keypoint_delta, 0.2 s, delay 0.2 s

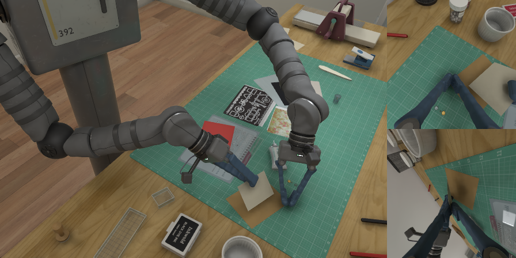R 167 668 481, 79 57 -22, -39 74 55, 0. L 273 724 455, -10 86 -49, -98 0 20, 0. Camera 742, 1 71 71, 100 -2 0

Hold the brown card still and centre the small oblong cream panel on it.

R515524495501500501501500501 L500502500500500501500500501
